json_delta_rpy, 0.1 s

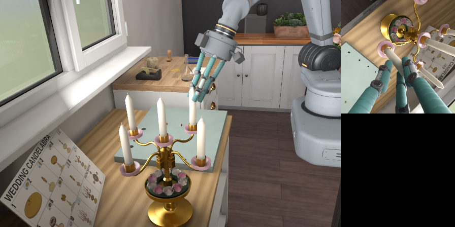R 452 49 369, 38 30 -87, -18 95 25, 25. Camera 263 933 746, 27 -86 -43, -96 -27 -7

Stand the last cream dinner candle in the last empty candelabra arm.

{"arm": {"position": {"x": 0.0, "y": 0.1, "z": -2.3}, "grip": 0.13}}
